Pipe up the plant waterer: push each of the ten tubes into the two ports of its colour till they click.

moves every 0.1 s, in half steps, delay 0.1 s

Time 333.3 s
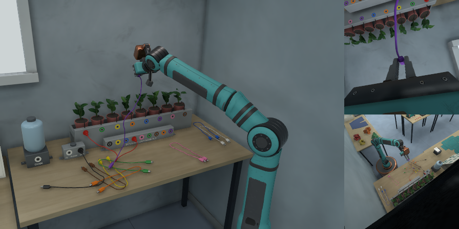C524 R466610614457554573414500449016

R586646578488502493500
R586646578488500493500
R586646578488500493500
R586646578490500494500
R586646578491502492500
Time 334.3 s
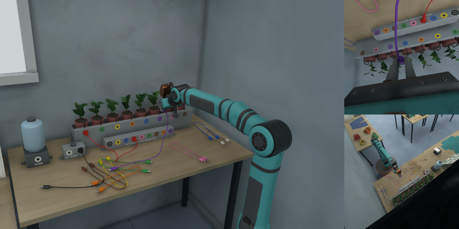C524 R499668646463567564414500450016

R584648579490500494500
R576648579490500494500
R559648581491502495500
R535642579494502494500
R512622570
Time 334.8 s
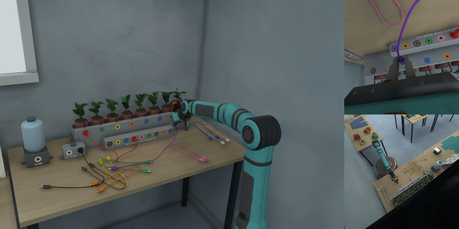C524 R514698662465573559414500449016

R498592552
R493556533
R494526515500500500500
hold
R498500499
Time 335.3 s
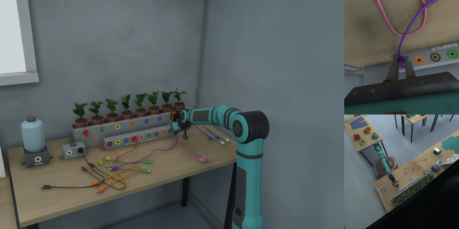C524 R515716673467575558413501450016

hold
hold
hold
hold
hold
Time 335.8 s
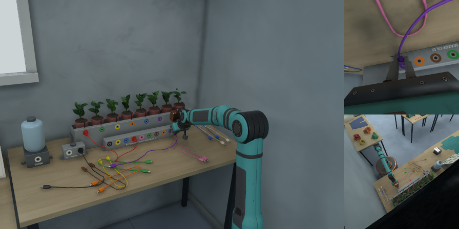C524 R515717673467575558413500450016

hold
R495498504500502500500
R492498509498504499500
R489498515
R487498518
R487496523502500501500
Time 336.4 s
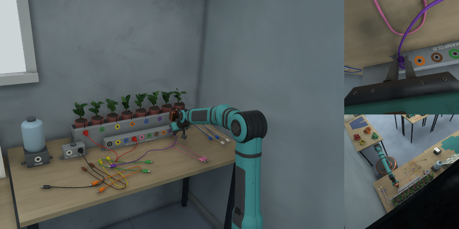C524 R514717675468576557413500451016

R485496526503500502500
R483496527505500503500
R482496529507500504500
R484496525509500505500
hold
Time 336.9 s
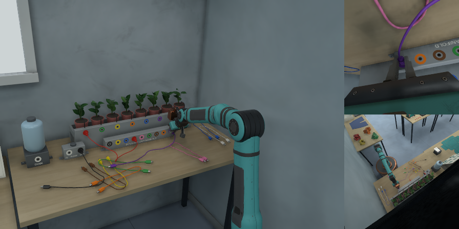C524 R512717678468575558413500452016

R495496509503500502500
R501496498500500500500
R502496497
hold
hold
hold
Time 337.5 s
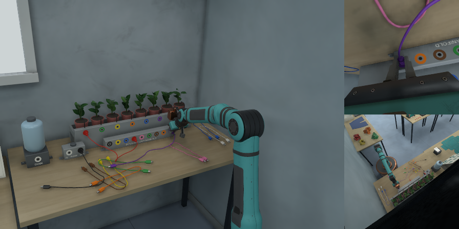C524 R512717678468575558413500451016

hold
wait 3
R502496497500500500513
hold
hold
hold
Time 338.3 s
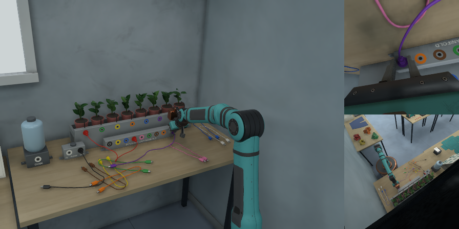C524 R512717678468575558413500451029

R501494494
R505482487
R508464470499496502500
R506440439499486502500
R493424407500468500500
R465424378500444500500
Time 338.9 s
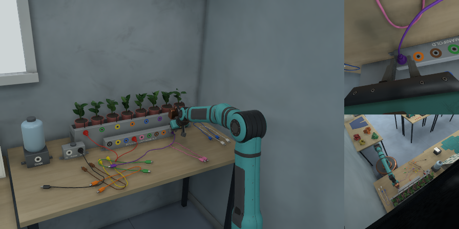C524 R513713675467575557414500450029

R437434360498424499500
R415446349498408499500
R405450341497398500500
R400450336498392501500
R401452333498388501500
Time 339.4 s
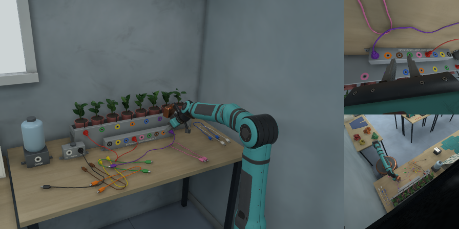C524 R502701649446576535446501416029

R403452331498388501500
R407452331498388501500
R414454339498394500500
R424458354498402500500
R441466386498424502500
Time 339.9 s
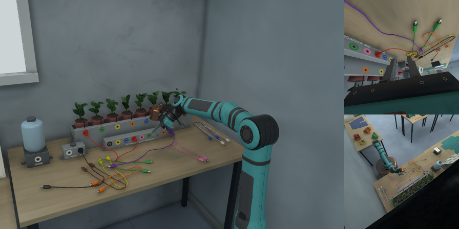C524 R483692617437577489517501402029

R459476418497446501500
R479486454497468501500
hold
hold
R499498497
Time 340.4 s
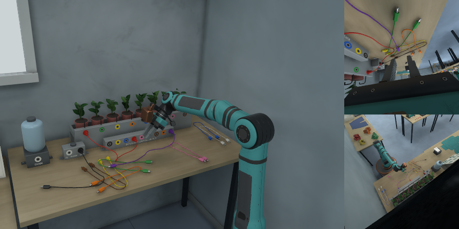C524 R475687601445577467551500414029

hold
hold
hold
R490502494
R474508489
R445520478499500502500
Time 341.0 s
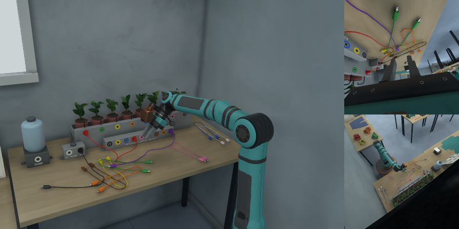C524 R474688600445576466553500415029

R418532468498500503500
R395542461497500505500
R380548454497500505500
R374552453497500505500
R374556452497500505500
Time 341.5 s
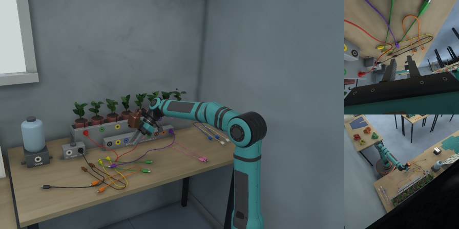C524 R457695594444575465553500415029

R384564456497500505500
R401568462499500506500
R433564475
R466552486
R489532495
